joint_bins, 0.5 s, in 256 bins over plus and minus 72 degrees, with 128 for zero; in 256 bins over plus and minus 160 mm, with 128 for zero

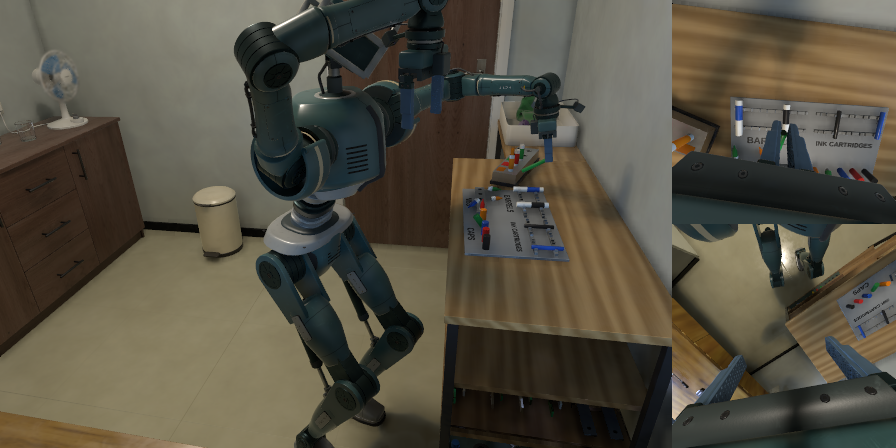R joints 155 32 -111 97 -35 101 -120, 327 -130 1239, 0 0 -100, 0 100 0, 110. L joints 115 82 -108 96 -91 87 28, 436 493 975, 17 4 -98, 25 -97 0, 10. Torso joints 353. Base. Camera 738 -977 1486, -53 71 -45, 82 58 -5

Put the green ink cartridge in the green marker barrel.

128 128 128 128 128 128 128 255 141 176 134 132 119 104 74 0 129 128 128 128
